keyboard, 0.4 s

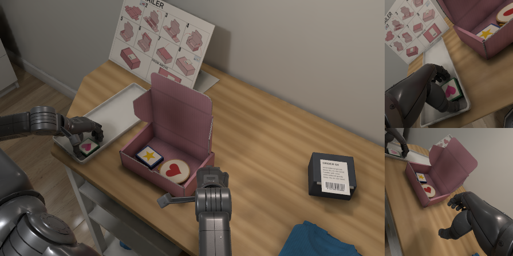R 23 896 587, 1 98 17, 2 -17 98, 67, tips 15 6 125, 21 88 125, 4 88 125, -13 89 122, -27 89 109. L -343 1024 863, 0 100 0, -62 0 -78, 70, tips 15 -4 124, 21 -89 125, 4 -89 125, -13 -90 122, -28 -92 108. Base. Camera 1047, -1 74 68, 100 1 0

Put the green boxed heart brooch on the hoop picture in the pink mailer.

L> a1 f3 x8 thumb 0 -5 0 index 0 5 0 middle 0 4 0 ring 0 4 0 little 0 6 1
